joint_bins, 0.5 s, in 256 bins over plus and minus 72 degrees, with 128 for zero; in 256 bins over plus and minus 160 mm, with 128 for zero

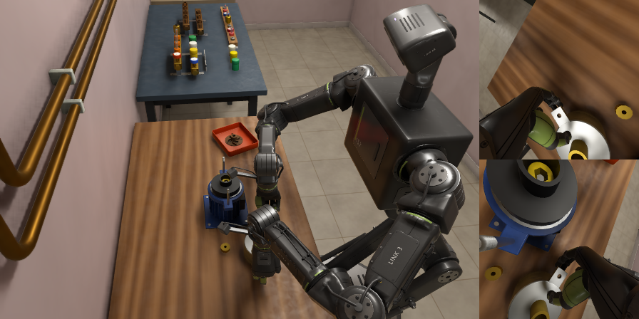R joints 53 22 -74 108 -118 100 1, 366 -6 836, 6 60 -79, -21 -77 -60, 48, tips 15 15 124, 23 78 126, 7 78 125, -10 40 66, -21 39 60. L joints 59 41 -76 108 70 -93 142, 394 128 836, -20 -58 -79, -11 -79 60, 49, tips 15 -15 124, 24 -79 126, 6 -78 125, -10 -40 66, -21 -39 59. Torso joints 431. Base. Camera 552 734 1772, -11 -74 -66, -99 13 2

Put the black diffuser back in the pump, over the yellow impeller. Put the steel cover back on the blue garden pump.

128 128 128 128 128 128 128 83 128 135 128 128 121 128 128 121 128 128 128 128 128 128 128 128 128 128 127 128 128 127 84 128 121 128 128 136 128 128 135 128 128 128 128 128 128 128 128 128 128 128
